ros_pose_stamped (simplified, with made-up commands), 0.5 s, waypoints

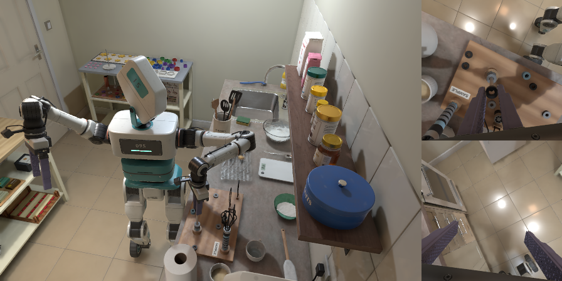R 487 -280 409, 34 0 -94, -66 -71 -25, 128. L 408 296 182, 0 0 -100, -91 -41 0, 22. Base. Camera 1213 342 1193, -79 0 -61, -3 100 4
right_pose: {position: {x: 0.4865, y: -0.2799, z: 0.4093}, orientation: {x: -0.909, y: 0.378, z: -0.161, w: 0.068}}
right_gripper: {position: 0.1280}
left_pose: {position: {x: 0.4078, y: 0.2963, z: 0.1824}, orientation: {x: 0.841, y: -0.542, z: 0.000, w: 0.001}}
left_gripper: {position: 0.0223}
base: {forward: 0.0000, left: 0.0000, turn_left: 0.000}

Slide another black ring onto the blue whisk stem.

right_pose: {position: {x: 0.4864, y: -0.2800, z: 0.4092}, orientation: {x: -0.909, y: 0.378, z: -0.161, w: 0.069}}
left_pose: {position: {x: 0.4078, y: 0.2963, z: 0.1324}, orientation: {x: 0.839, y: -0.544, z: 0.000, w: 0.001}}
left_gripper: {position: 0.0182}
base: {forward: 0.0000, left: 0.0001, turn_left: 0.000}
